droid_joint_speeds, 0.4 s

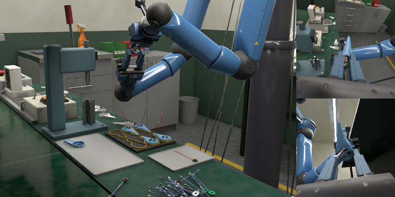R joints -10 10 56 138 -105 70, 438 -8 290, -6 64 76, 100 8 1, 39. L joints -2 4 122 65 -99 125, 438 2 330, 7 -90 -43, -100 -8 0, 15. Torso joints 718. Base. Camera 740 1178 426, -28 -93 -24, -96 28 1

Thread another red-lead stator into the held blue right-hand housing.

[0.00, 0.00, 0.00, 0.00, 0.00, 0.00, 0.69, -0.02, -0.01, -0.01, -0.01, 0.02, -0.02, 0.93, 0.000, 0.000, 0.000, 0.000]
